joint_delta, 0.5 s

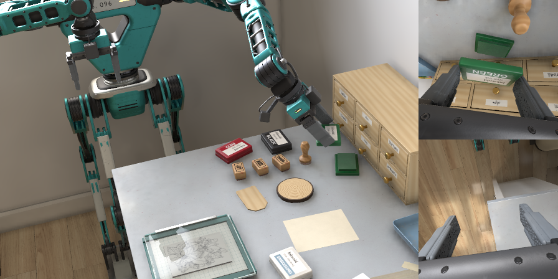R joints 106 31 -86 108 -73 97 -101, 384 -83 236, 0 0 -100, 0 100 0, 94. L joints 96 26 -121 41 77 -71 90, 664 424 114, 23 57 -79, -93 38 0, 83. Torso joints 119. Camera 1862 -111 957, -82 17 -54, 26 96 -10

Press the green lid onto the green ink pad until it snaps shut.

L482502518422500528424483
